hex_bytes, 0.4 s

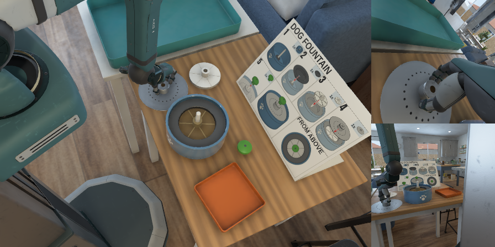R -54 897 651, 0 100 0, 56 0 83, 51, tips 15 13 125, 22 78 125, 4 79 126. Base. Camera 921, 3 88 48, 100 -3 0

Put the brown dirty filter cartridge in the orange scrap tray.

7117A058C7FD8068906D98018198007F37F7804800800800800800800
